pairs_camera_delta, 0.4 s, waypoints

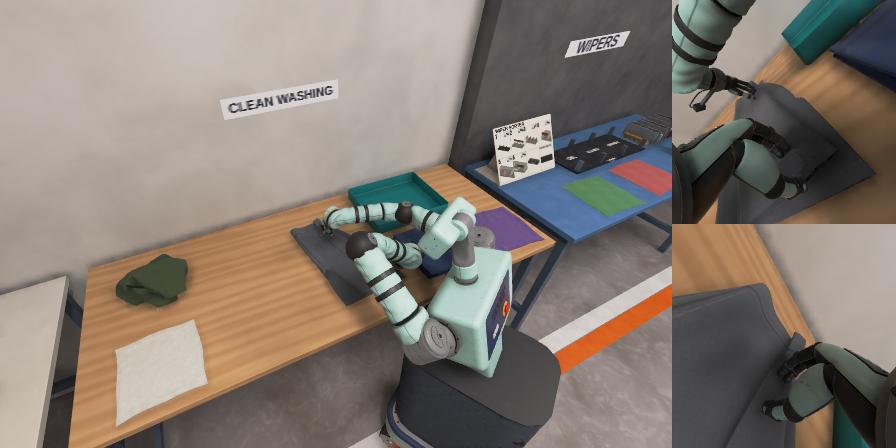R -33 45 1532, 19 67 71, -50 -56 66, 35, tips 12 16 105, 18 63 105, 4 63 106. L 204 193 1347, 2 76 65, 67 48 -57, 39, tips 12 -13 105, 18 -65 105, 3 -65 106. Base. Camera 1064, -2 -76 -65

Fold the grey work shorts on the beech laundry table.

R: position x=+0 y=+8 z=+6 rotation rx=+0.0 ry=-0.1 rz=+0.1 grip=+1 thumb thumb_x=+0 thumb_y=+0 thumb_z=+0 index index_x=+0 index_y=+0 index_z=+0 middle middle_x=+0 middle_y=+0 middle_z=+0 | L: position x=+0 y=+8 z=+7 rotation rx=+0.1 ry=+0.1 rz=-0.1 grip=+1 thumb thumb_x=+0 thumb_y=+0 thumb_z=+0 index index_x=+0 index_y=+0 index_z=+0 middle middle_x=+0 middle_y=+1 middle_z=+0 | base forward=+0 left=+0 turn_left=+0.0
